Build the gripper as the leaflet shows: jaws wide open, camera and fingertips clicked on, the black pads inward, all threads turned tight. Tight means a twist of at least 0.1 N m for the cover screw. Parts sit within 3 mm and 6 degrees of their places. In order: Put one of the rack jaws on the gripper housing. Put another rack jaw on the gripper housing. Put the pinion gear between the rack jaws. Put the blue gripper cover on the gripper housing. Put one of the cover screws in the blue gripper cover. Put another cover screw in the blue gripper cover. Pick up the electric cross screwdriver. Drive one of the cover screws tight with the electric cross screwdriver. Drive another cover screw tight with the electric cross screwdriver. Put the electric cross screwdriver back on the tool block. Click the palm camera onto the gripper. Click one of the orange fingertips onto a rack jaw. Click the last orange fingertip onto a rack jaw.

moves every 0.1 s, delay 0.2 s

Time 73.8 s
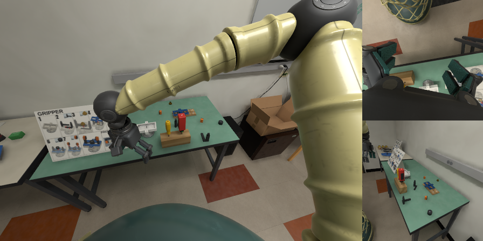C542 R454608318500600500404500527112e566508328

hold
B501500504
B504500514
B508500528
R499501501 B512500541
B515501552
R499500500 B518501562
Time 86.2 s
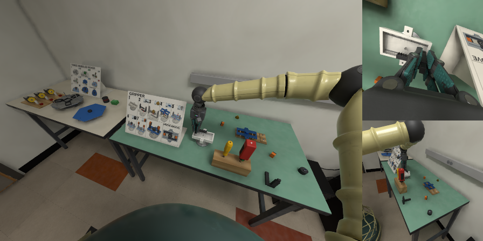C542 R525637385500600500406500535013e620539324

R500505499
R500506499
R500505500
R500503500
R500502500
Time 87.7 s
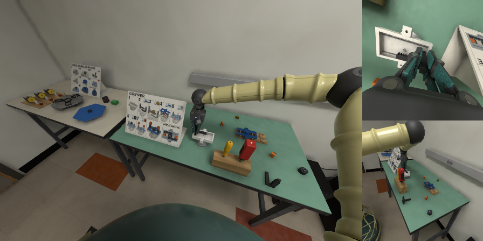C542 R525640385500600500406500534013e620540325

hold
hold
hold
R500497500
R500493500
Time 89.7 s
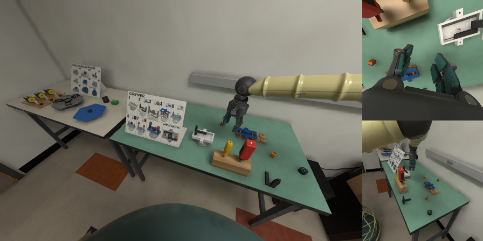C542 R574620373500600500445500583054e651530290

R538505464499521500500
R531509457499521500500
R526512452499521499500
R522514448499521499500
R521514447500522500500
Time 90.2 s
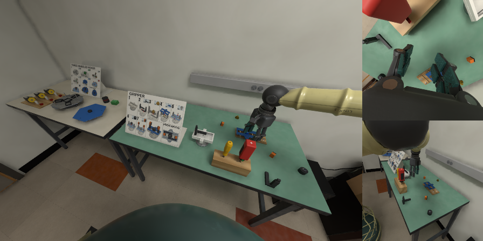C542 R595623354499600500482499598054e667534266

R522514447500521500500
R521514448499520500500e519529445
R519513453499519500500e515531448
R516511460499516499500e512530453
R513510466499513499500
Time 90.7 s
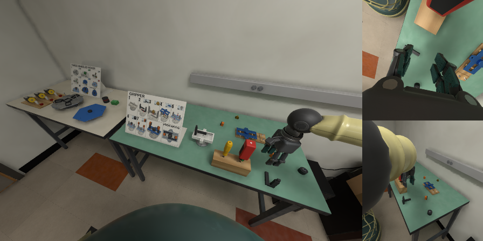C542 R607630326499600501521499598054e679545236

R510509474499510499500
R508509481499508500500
R506509487499506500500
R504509491499504499500
R501508495
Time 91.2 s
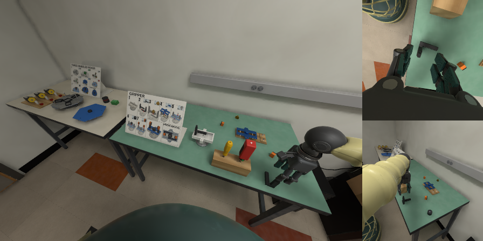C542 R613636311499600501542500591054e683560215

R500506498
hold
hold
R499499500
hold
hold
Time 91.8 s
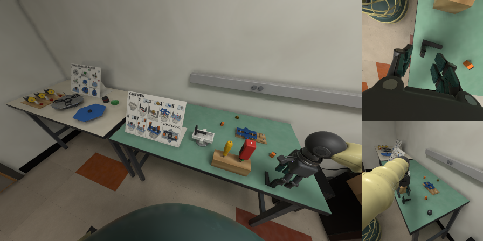C542 R614639309500600500544500590055e683563212

hold
hold
R499499501
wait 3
R500504500
R499508500
R499513499
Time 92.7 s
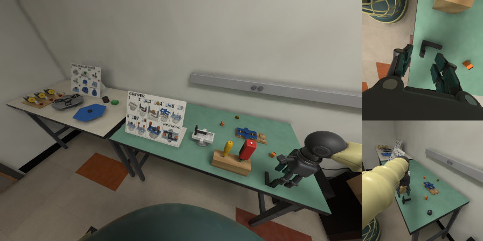C542 R614638309500600500544500590054e683562212

R500518500
R500522500
R500524500
R499521500
R499517500
